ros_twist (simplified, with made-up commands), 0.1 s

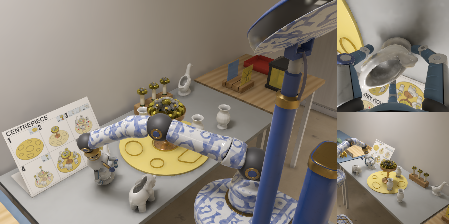R 671 166 56, 17 -38 -91, 48 84 -26, 93, tips 0 -56 147, 46 27 147, -46 27 147. Base. Camera -332 894 1130, 55 -64 -53, -75 -66 1

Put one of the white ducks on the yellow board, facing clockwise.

twist: {linear: {x: 0.001, y: 0.000, z: -0.004}, angular: {x: 0.00, y: 0.00, z: 0.00}}
gripper: {position: 0.095}
thumb: {thumb_x: 0.000, thumb_y: 0.000, thumb_z: 0.000}
index: {index_x: -0.020, index_y: -0.012, index_z: 0.000}
middle: {middle_x: 0.016, middle_y: -0.013, middle_z: 0.000}
cmd_vel: {linear: {x: 0.000, y: 0.000}, angular: {z: 0.00}}
